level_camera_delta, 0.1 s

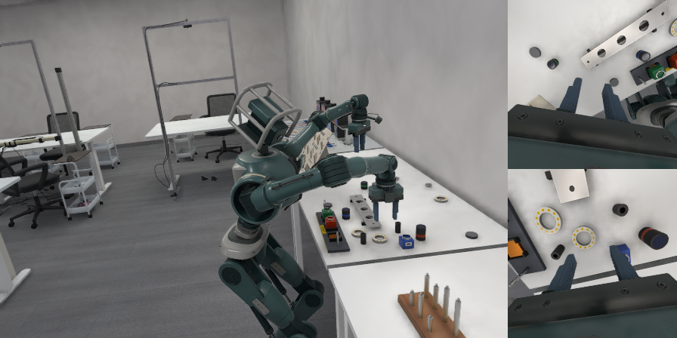R 418 648 1215, 0 100 1, 100 0 -1, 56. L 422 485 1572, -1 100 1, -73 0 -68, 35. Base. Camera 747, -3 32 95, 99 11 0

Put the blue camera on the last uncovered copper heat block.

R535507466500499499500 L500500500
